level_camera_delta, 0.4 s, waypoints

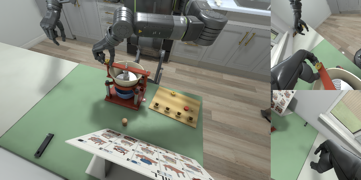R -388 332 611, 0 100 0, -33 0 -94, 16, tips 15 25 124, 15 69 125, 7 44 74, -10 40 66, -21 39 60. L -125 356 478, -1 100 -1, 91 0 -41, 28, tips 8 -25 124, 24 -68 126, 6 -68 126, -10 -40 66, -21 -39 60. Base. Camera 562, 2 76 65, 100 -3 0

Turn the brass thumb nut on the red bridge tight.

R500500500500500500501t500500500i500500500m500500500r500500500l500500500 L501502505501499499481t507487498i499507499m500507498r500500498l500500498 B500500500
